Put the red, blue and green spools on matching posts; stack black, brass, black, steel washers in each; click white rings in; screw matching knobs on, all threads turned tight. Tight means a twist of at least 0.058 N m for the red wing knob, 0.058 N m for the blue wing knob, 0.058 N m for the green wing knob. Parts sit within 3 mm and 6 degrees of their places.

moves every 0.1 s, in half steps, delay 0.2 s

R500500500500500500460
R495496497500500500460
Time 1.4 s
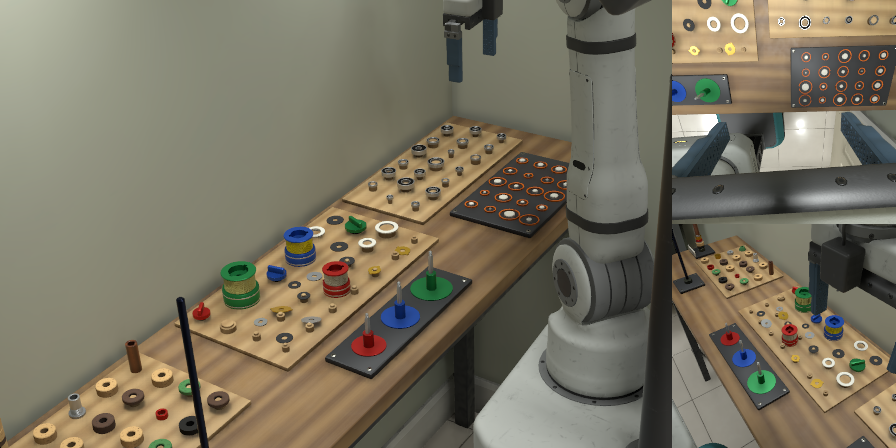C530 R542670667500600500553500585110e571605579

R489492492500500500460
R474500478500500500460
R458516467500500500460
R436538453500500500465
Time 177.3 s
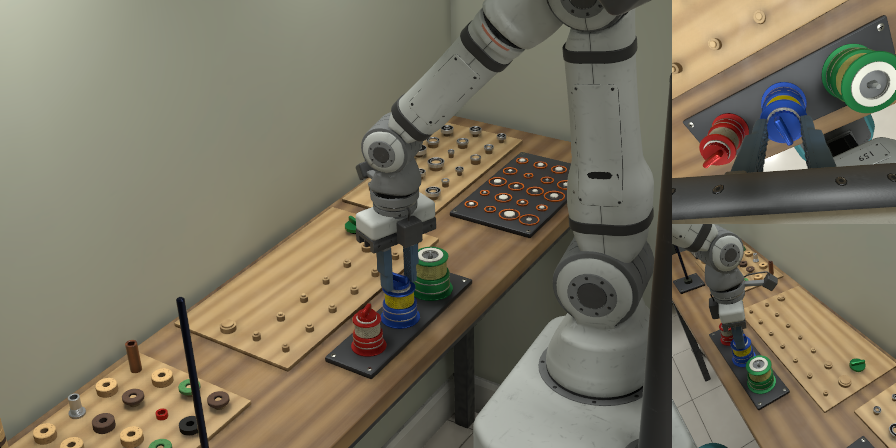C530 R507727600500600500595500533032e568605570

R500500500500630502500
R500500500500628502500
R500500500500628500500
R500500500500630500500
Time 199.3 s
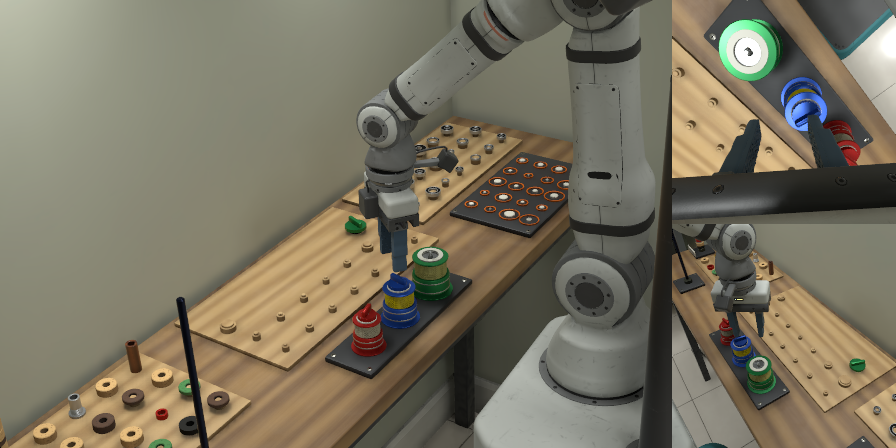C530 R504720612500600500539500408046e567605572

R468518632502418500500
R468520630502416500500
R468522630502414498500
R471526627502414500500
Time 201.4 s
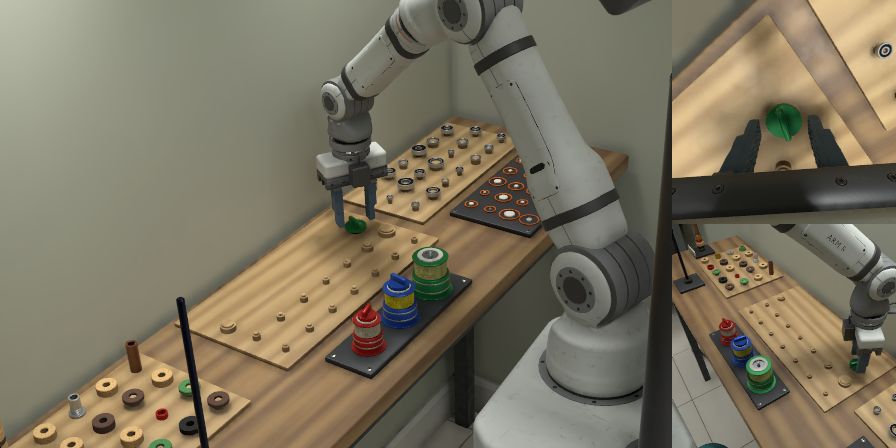C530 R491741668500600500593500537046e538624612

hold
hold
R500500500500500500488
hold
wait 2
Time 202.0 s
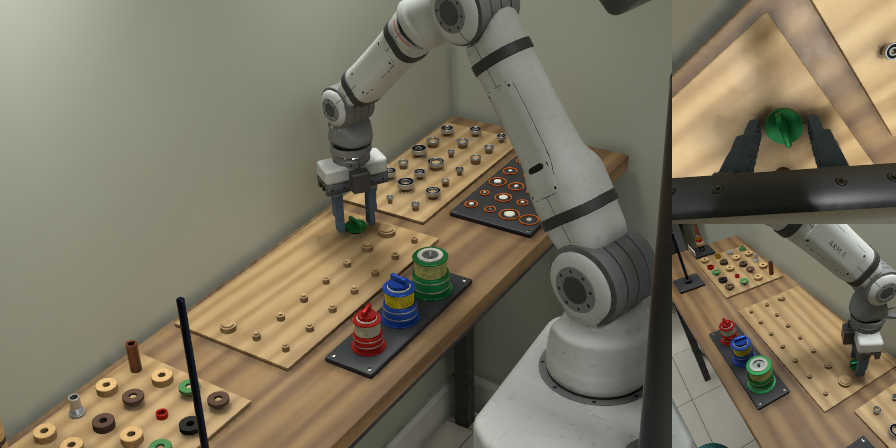C530 R491742668500600500593500537046e538624612

hold
hold
R500494500
R500486500
R501472496500484500500
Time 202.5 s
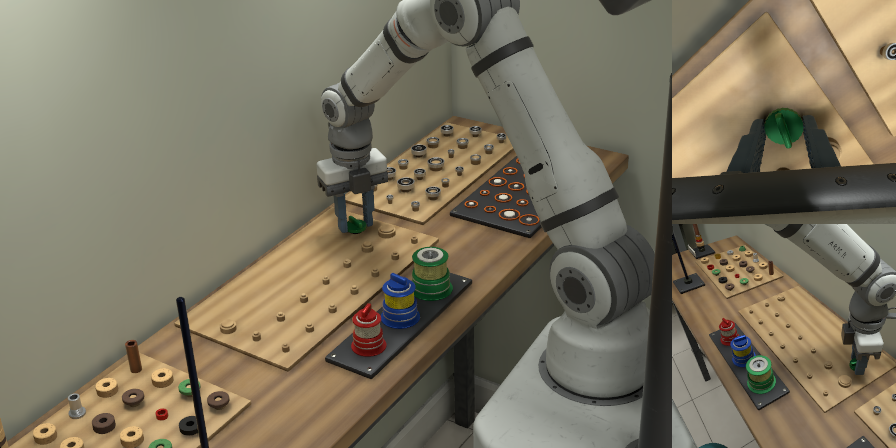C530 R491741668500600500593500537036e538624612

R504456493500454500500
R512444480500426500500
R523438464500410500500
R533440445500400500500
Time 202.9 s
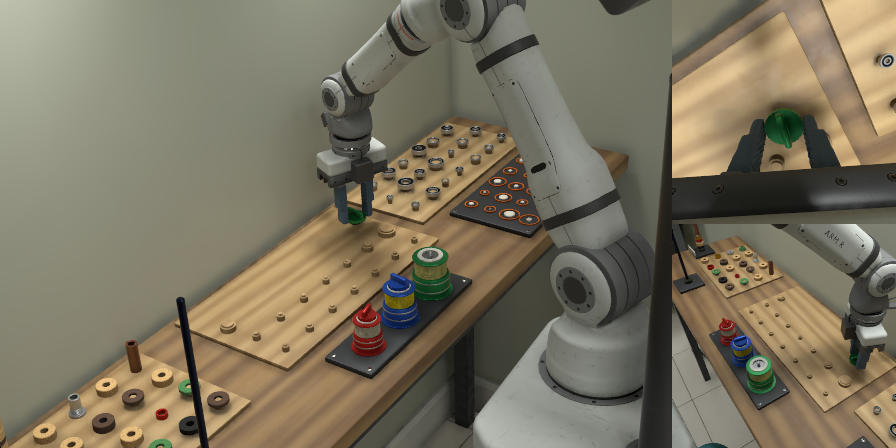C530 R492734667500600500580500560036e541620608

R537448436500392498500
R541460429500386498500
R543468427500382498500
R546474423500378500500
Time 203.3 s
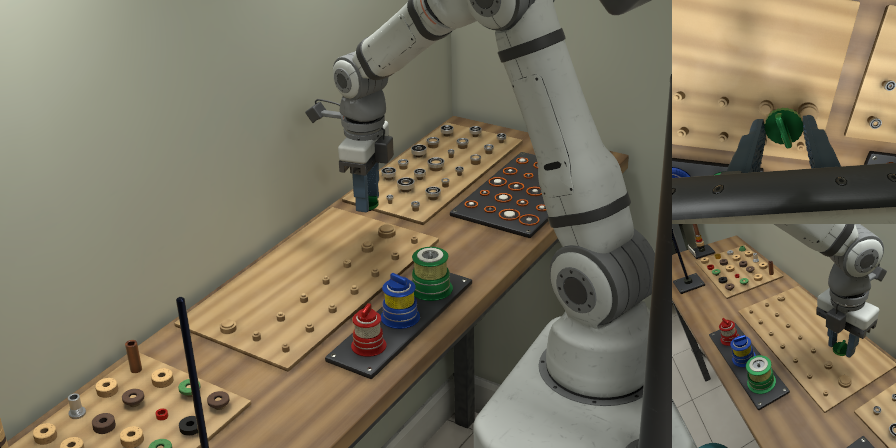C530 R499723655500600500519500598036e550612596

R546478423500376500500
R546484422500376500500
R546486422500376498500
R546490423500378498500
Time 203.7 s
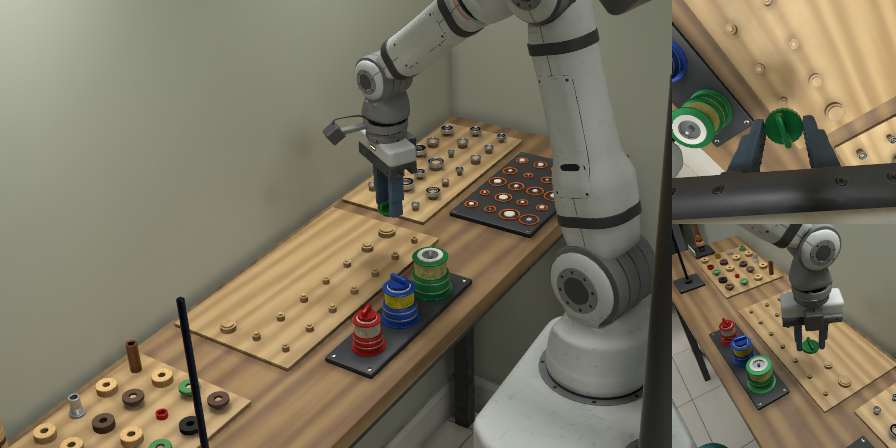C530 R507719641499600500448499586036e558608586

R543494425500382498500
R540500432500388500500
R534504443500394500500
R522506462498402498500
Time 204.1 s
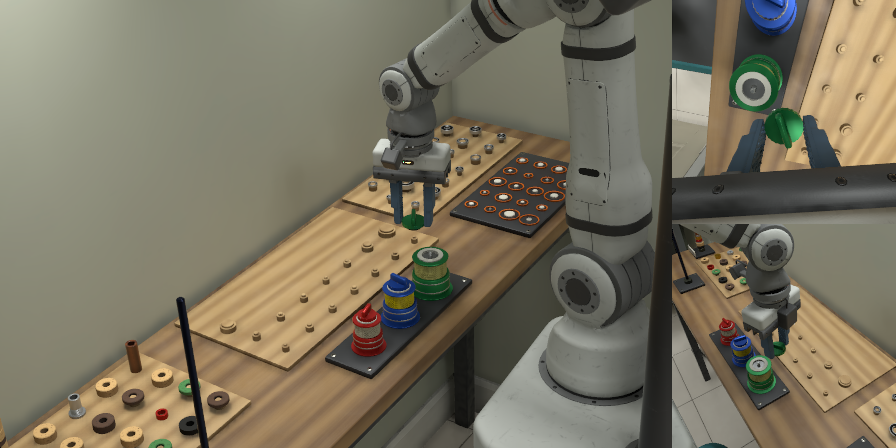C530 R517717624500600501401499510036e571605570

R513506478500410498500
R506504489500434500500
R503500495500466500500
hold
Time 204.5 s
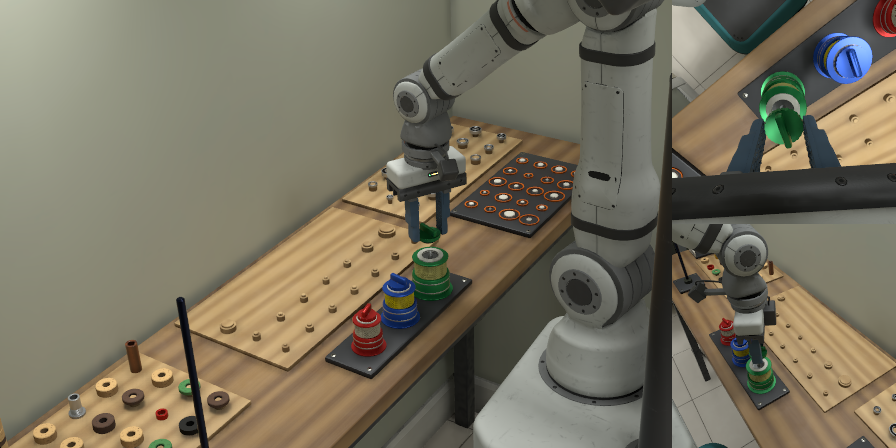C530 R520719619500600500412500452036e575604567

hold
hold
R500510500
R500520500
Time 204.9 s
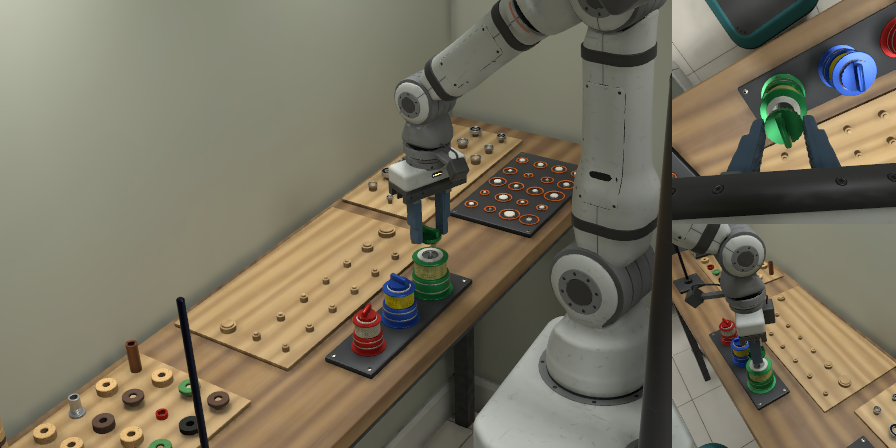C530 R520718618500600500414500448036e575604567

R500532500
R500534500
R500528502
R500516502
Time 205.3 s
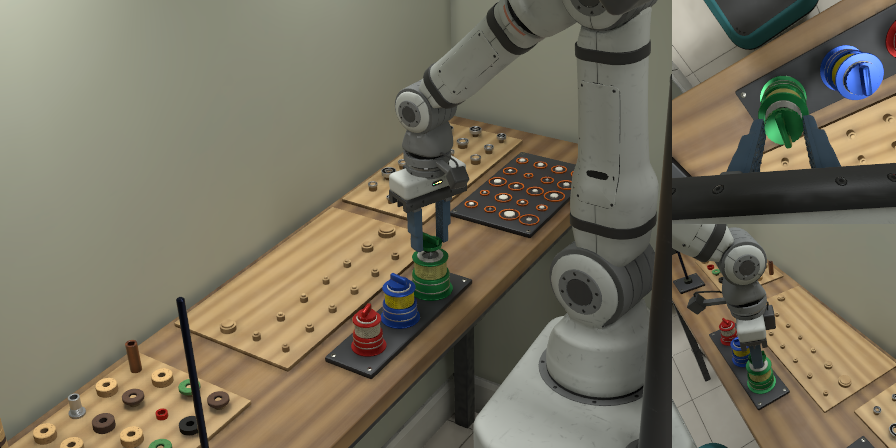C530 R520724618500600500414500448036e572605569

R500506500
hold
hold
R500502500500548502495
R500502500500598502500
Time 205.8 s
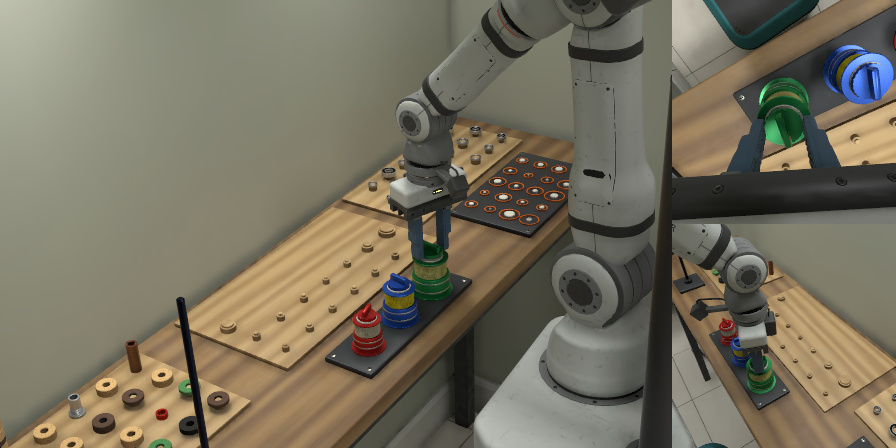C530 R520726619500600500414500448036e571605571

R500502500500628502500
R500502500498630500500
R500502500498630502500
R500502500500630502500
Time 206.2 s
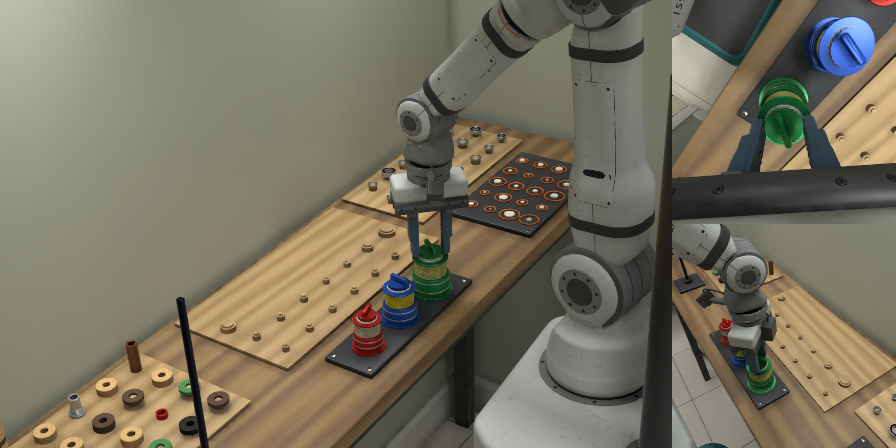C530 R520726619500600500400500498036e571605570

R500502500500630500500
R500502500500630500500
R498502500500630502500
R498502500500632502500
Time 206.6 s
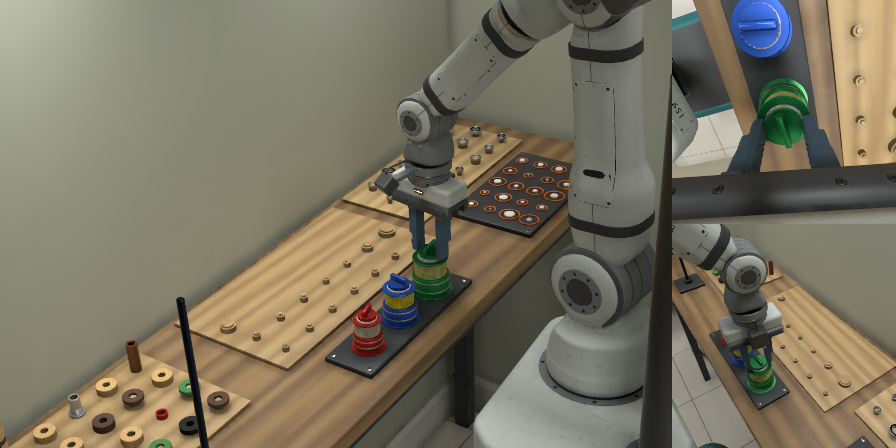C530 R520726619500600500444500583036e571605571

R498502500498632502500
R498502500498630502500
R498502500500630502500
R498502500500630502500
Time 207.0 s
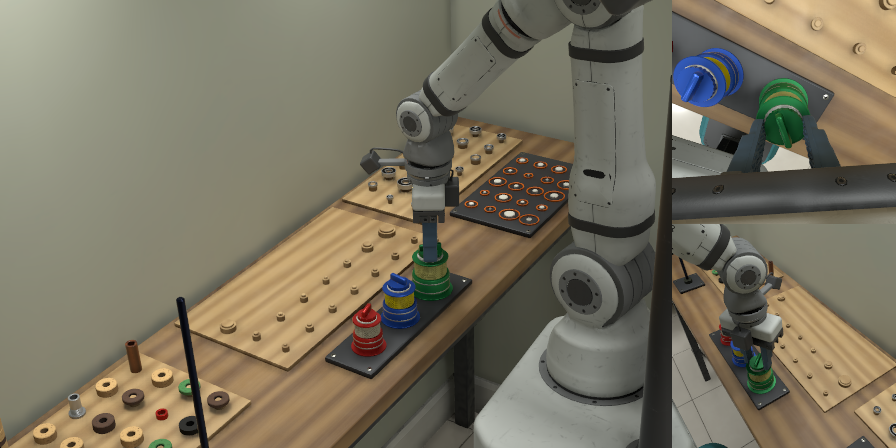C530 R520726618500600500530500595036e571605571

R498502500498630502500
R498502500498630502500
R498502500498632502500
R498502500500632502500
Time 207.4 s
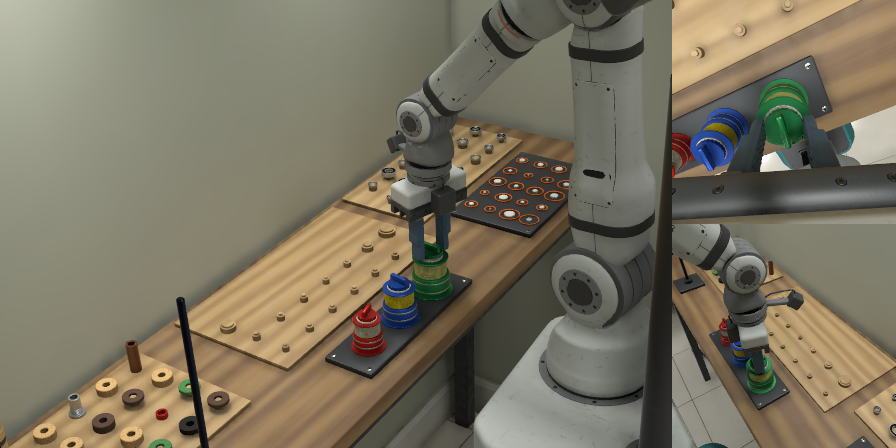C530 R520726618500600500593500537036e571605571

R498502500500630502500
R498502500500630502500
R498502500500630502500
R498502500500630502500
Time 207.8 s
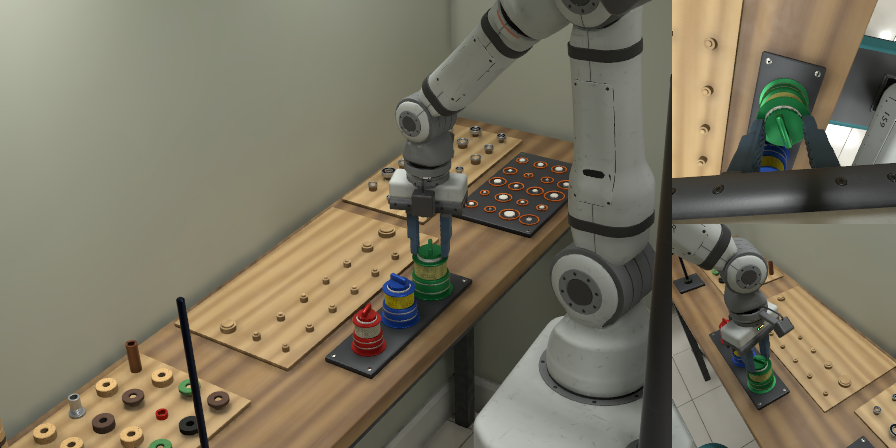C530 R520726618500600500592500461036e571605571

R498502500500630502500
R498502500500632502500
R498502500500632502500
R500502500500622502500
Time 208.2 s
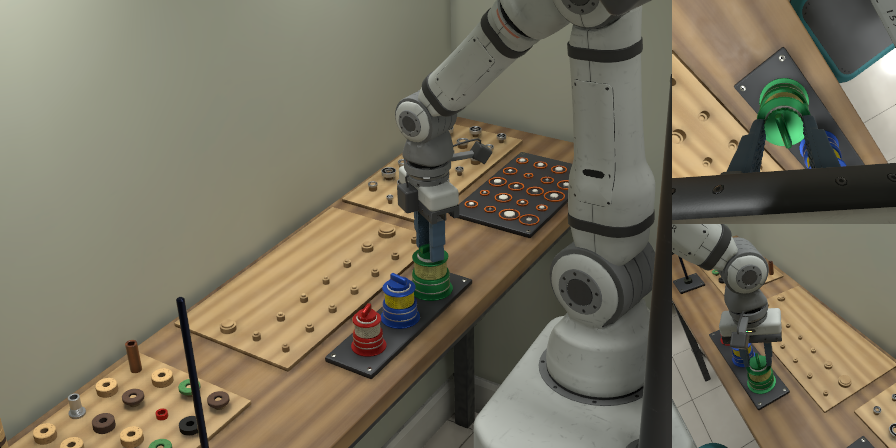C530 R520726618500600500528500404036e571605571

R500502500500580500500
R498502500500536500500
hold
hold
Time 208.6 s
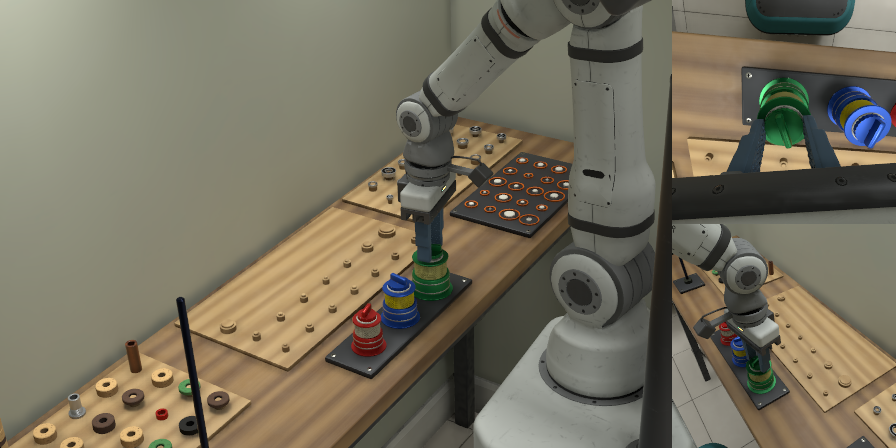C530 R520726619500600500451500413036e571605571

R500500500
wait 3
R500500500500500500510
R500500500500500500507
hold
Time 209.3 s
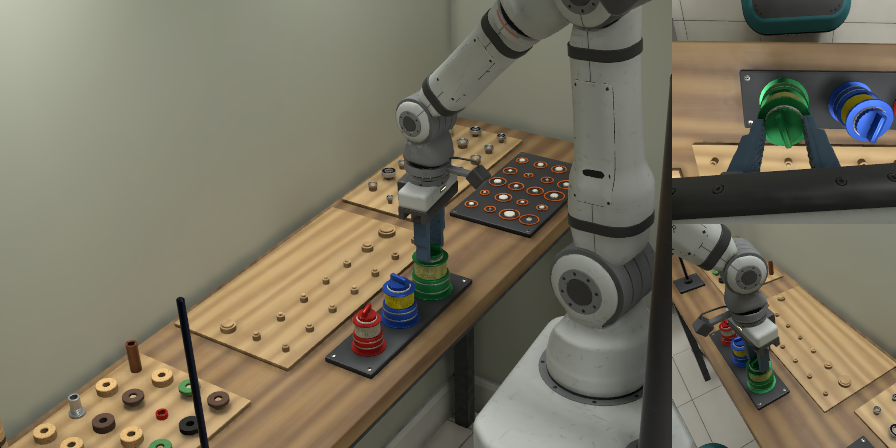C530 R520726619500600500450500414036e571605571

hold
R500500500500496500500
R500500500500460500500
R500500500500412500500
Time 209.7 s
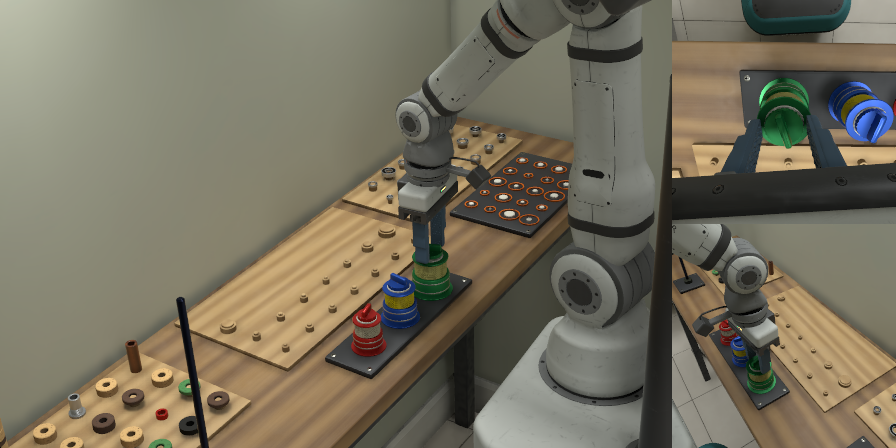C530 R520726619500600500450500414043e571605571

R500500500500380500500
R500500500500372500500
R500500500500370500500
R500500500500370500500
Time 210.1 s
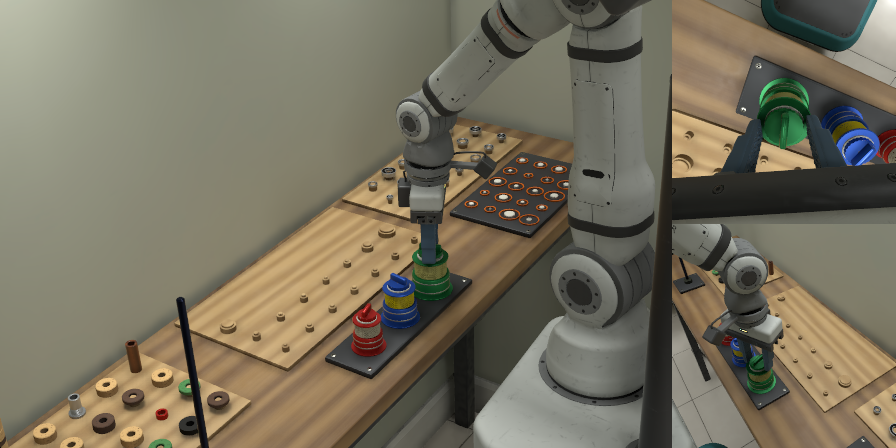C530 R520726619500600500508500400043e571605571

R500500500500370500500
R500498500502370500500
R500498500502370500500
R500500500502370498500
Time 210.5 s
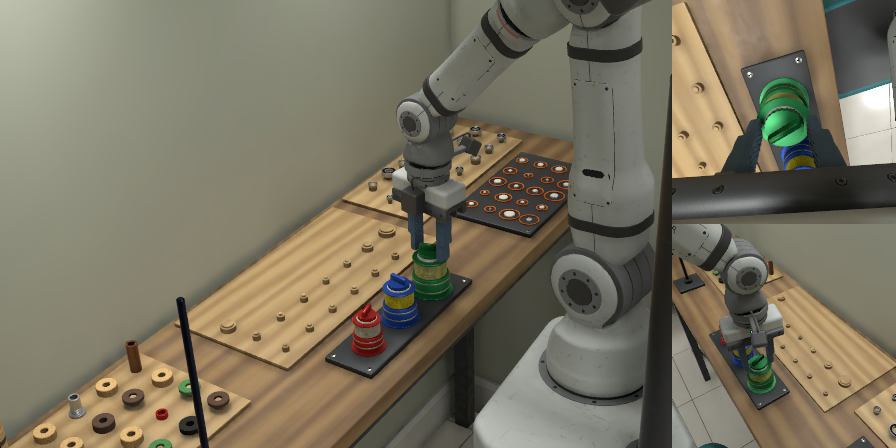C530 R520726618500600500583500444043e571605571

R500500500500370498500
R500500500500370498500
R500500500500372500500
R500500500500372500500
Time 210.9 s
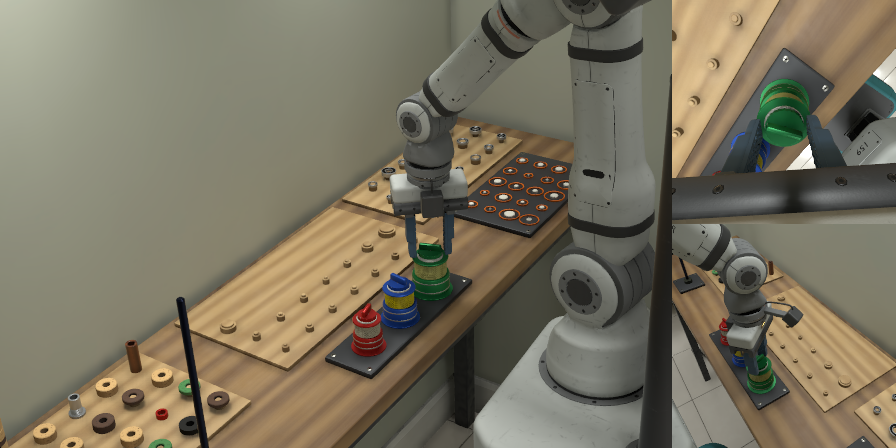C530 R520726618500600500596500529043e571605571

R500500500500370500500
R500500500502370498500
R500500500502370498500
R500500500500370500500
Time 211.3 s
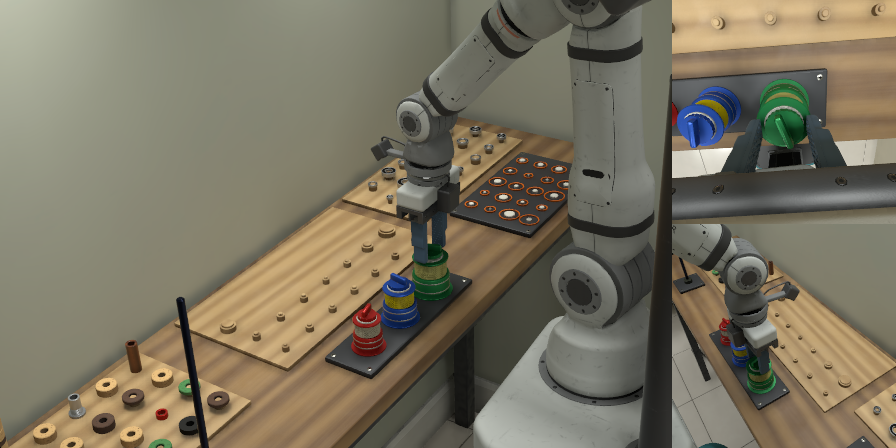C530 R520726618500600500537500593043e571605571

R500500500500370500500
R500500500500370500500
R500498500502370498500
R500498500502370500500
